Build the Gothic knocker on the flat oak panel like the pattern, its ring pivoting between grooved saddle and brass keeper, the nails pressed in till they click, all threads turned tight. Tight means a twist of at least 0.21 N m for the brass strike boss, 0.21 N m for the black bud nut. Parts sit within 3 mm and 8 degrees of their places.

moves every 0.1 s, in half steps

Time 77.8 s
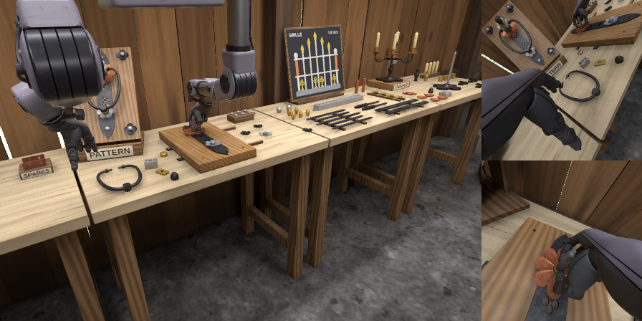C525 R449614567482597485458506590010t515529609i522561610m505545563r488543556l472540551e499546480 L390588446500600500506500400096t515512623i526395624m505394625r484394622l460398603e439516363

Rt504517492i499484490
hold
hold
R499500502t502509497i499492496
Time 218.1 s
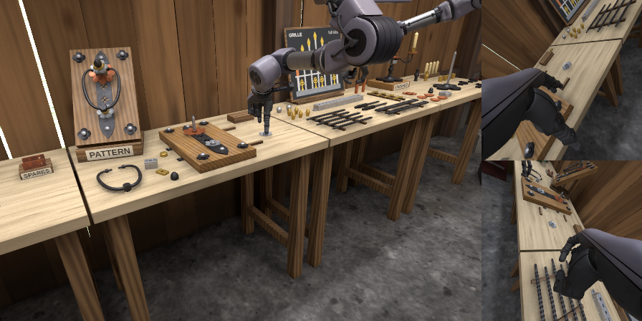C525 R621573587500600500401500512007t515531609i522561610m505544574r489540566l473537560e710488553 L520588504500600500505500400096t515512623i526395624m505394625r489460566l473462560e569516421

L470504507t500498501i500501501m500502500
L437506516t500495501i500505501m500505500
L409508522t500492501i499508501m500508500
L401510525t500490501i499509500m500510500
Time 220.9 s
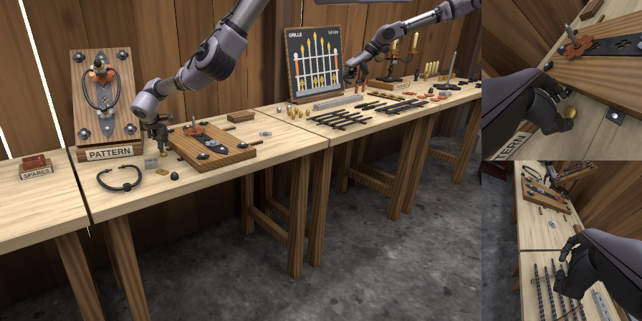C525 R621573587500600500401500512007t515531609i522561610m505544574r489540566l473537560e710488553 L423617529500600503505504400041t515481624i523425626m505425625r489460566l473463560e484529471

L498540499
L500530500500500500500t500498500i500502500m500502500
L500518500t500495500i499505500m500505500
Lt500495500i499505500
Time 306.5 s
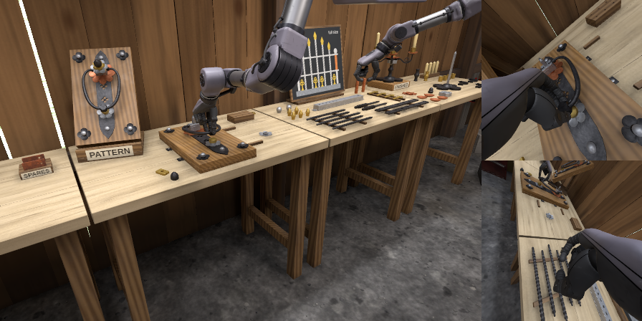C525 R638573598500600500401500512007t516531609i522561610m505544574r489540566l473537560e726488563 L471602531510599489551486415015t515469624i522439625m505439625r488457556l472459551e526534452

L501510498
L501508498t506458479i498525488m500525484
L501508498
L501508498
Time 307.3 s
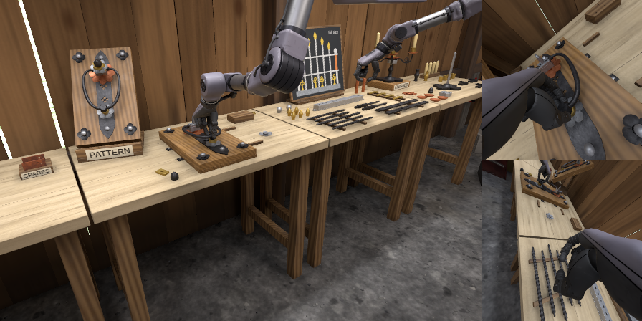C525 R638573598500600500401500512007t516531609i522561610m505544574r489540566l473537560e726488563 L471606531510599490551486415015t515470624i522439625m505440624r488457556l472459551e527535454

hold
hold
L501502498498500499500t503476492i499513495m500513494
Lt499500500i500501500m500501500
Lt500501500i500499500m500499500
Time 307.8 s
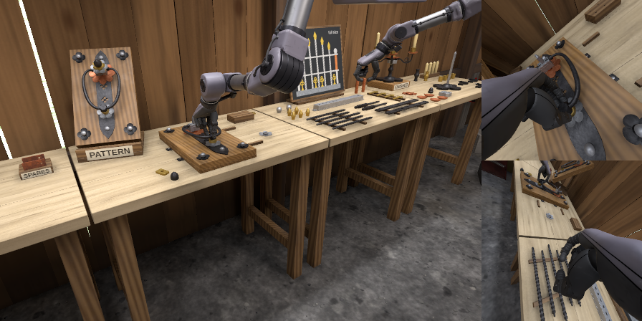C525 R637573598500600500401500512007t516531609i522561610m505544574r489540566l473537560e726488563 L471606531510599489551486415018t515472625i522439625m505439625r488457556l472459551e527535454

L501498498
L501486498t500500499i500499500m500499500
L501470498
L500456500t500504499i500496499m500496499
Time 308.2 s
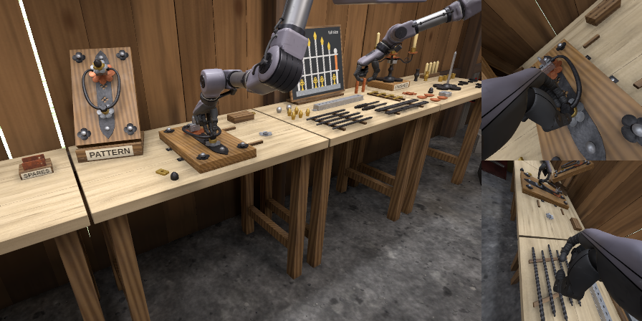C525 R638573598500600500401500512007t516531609i522561610m505544574r489540566l473537560e726488563 L471603531510599489551485415021t515472624i522436625m505437625r488457556l472459551e526534452

L500450500t500507500i501491500m500492500r500502504l500502504
L499454502t500506500r500501505l501503505
L500462500i500496501r500501505l500501505
L500478500t500500501r500501505l500501505
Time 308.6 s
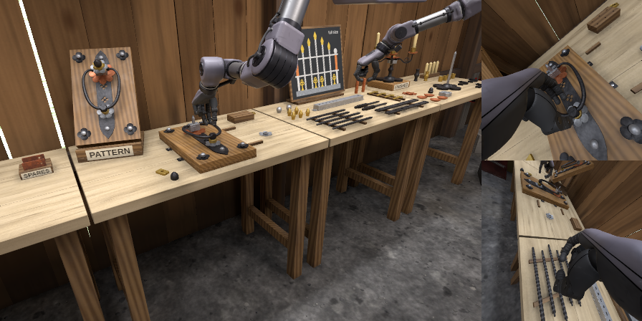C525 R638573598500600500401500512007t516531609i522561610m505544574r489540566l473537560e726488563 L471593531510599489551485415035t515478624i523428625m505429625r488458560l473462555e522530448

L500492500t500499500r500501505
Lt500499500r500501504l500501503
hold
Li500499500r500501501
Lt500504501i501495501m500503498
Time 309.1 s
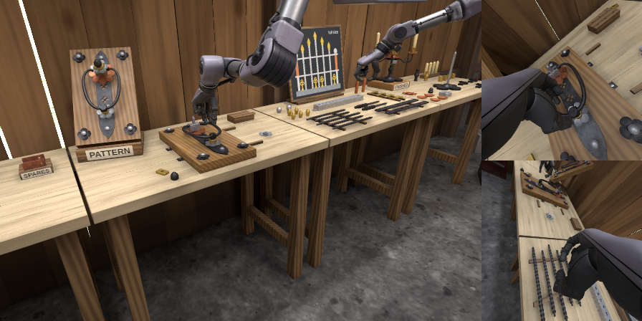C525 R638573598500600500401500512007t516531609i522561610m505544574r489540566l473537560e726488563 L471592531510599489551485415034t515478624i523429626m505429625r489460566l473462559e521530447

Lt500514502i502484502m500516487
Lt500526501i503474501m500526469
Lt500529498i503473498m500523460
Lt500522497i502482497m500511468
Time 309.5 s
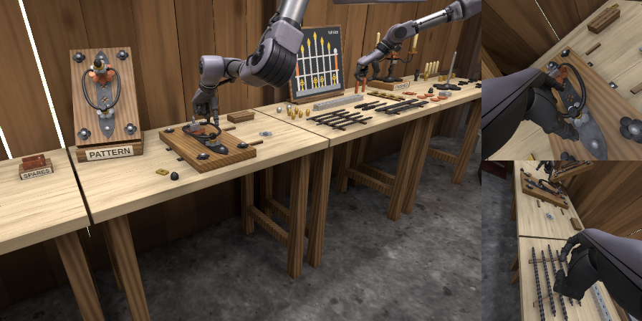C525 R638573598500600500401500512007t516531609i522561610m505544574r489540566l473537560e726488563 L471592531510599489551485415062t515505625i525400626m505456589r489460566l473462559e521530447

Lm500501481
Lm500500491
Lm500500495
hold
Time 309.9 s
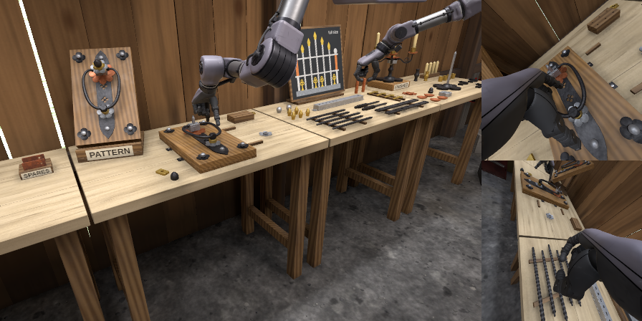C525 R638573598500600500401500512007t516531609i522561610m505544574r489540566l473537560e726488563 L471592531510599489551485415071t515512623i526396625m505456576r489460566l473462559e521530447

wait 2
B500501500
B502509500
B505522500
B509537500
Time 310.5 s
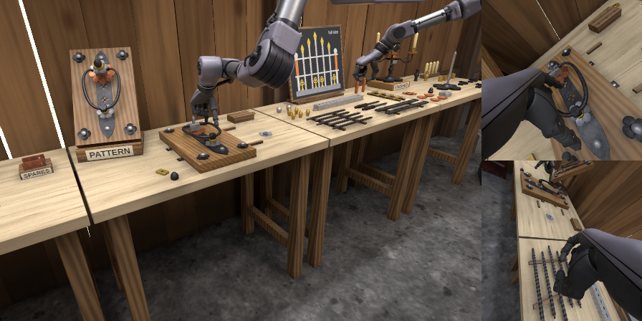C525 R636573597500600500401500512007t515531609i522561610m505544574r489540566l473537560e722488562 L470593531510599489551485415071t515512623i526396625m505456575r489460566l473462559e517530446

B511547500
B513554500
B514557501
B513553501
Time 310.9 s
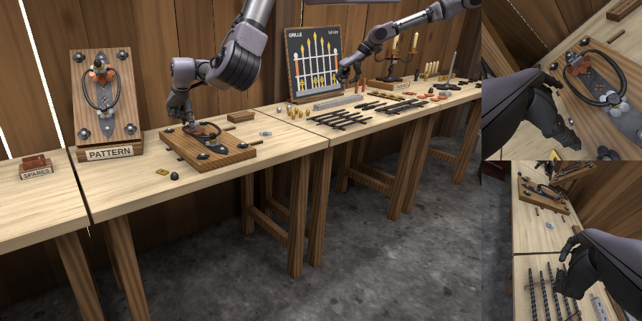C525 R615573590500600500401500512007t516531609i522561610m505544574r489540566l473537560e701488555 L449592524510599489551485415071t515512623i526396625m505456575r489460566l473462559e496530439

B511545500
B507531500
B503516500
hold
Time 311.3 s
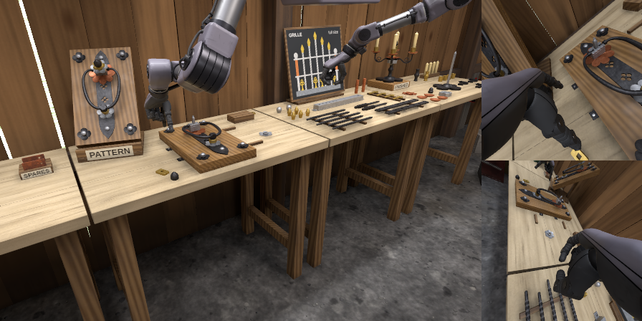C525 R597573585500600500401500512007t516531609i522561610m505544574r489540566l473537560e687488550 L431592518510599489551485415071t515512623i526396625m505456575r489460566l473462559e482530434

hold
hold
hold
hold
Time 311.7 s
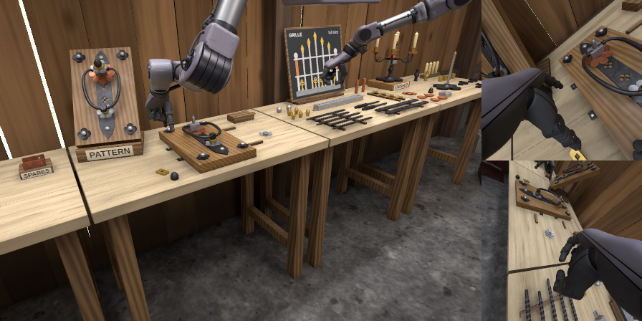C525 R598573585500600500401500512007t516531609i522561610m505544574r489540566l473537560e687488551 L432592518510599489551485415071t515512623i526396625m505456575r489460566l473462559e482530434

hold
hold
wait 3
L498508481504518497500t500492502i500502501
L496516462510538494500t500489502i499506501
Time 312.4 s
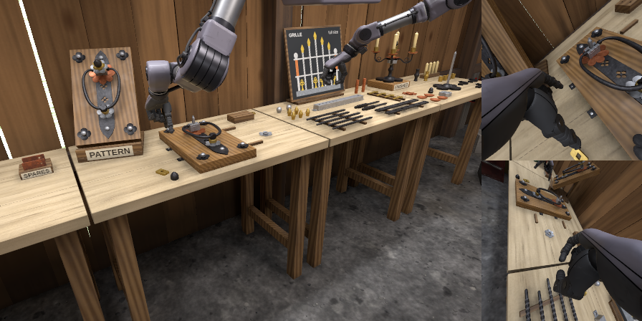C525 R598573585500600500401500512007t516531609i522561610m505544574r489540566l473537560e687488551 L432594516511599490543486411067t515509624i526397625m505456575r489460566l473462559e480528432

L492524445512552490500t500486501i499509501
L492528440512558488500t500488497i499510500
L491534437512560486500t500490493i499510498
L489538437510560485500t500491489i499510494
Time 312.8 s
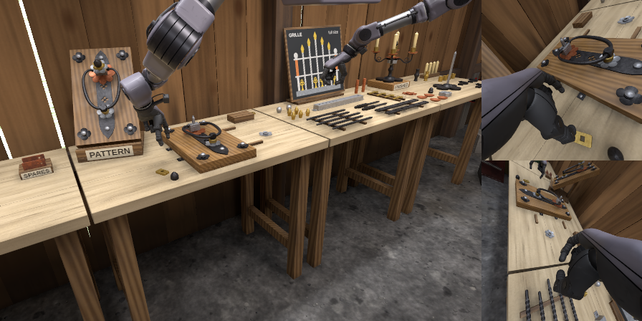C525 R598573585500600500401500512007t516531609i522561610m505544574r489540566l473537560e687488551 L431599505515599492507491401047t515494622i525409626m505456575r489460566l473462559e466514426

L488544438509562482500t500491487i499510490
L491546446508558484500t500490490i499510486
L497546465506542487500t500492494i499509489
L501540480503524490500t500496498
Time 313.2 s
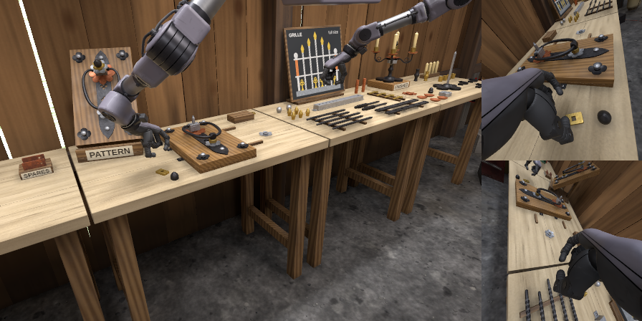C525 R598573585500600500401500512007t516531609i522561610m505544574r489540566l473537560e687488550 L429609494521597491468498405028t515483609i524423611m505456575r489460566l473462559e462518436

L503526490t501497499i500504498
Lt500498500i500501500
L499500497500502500500t501494499i500504499m500500499r500500499
Lt500499500i500501500r500500501
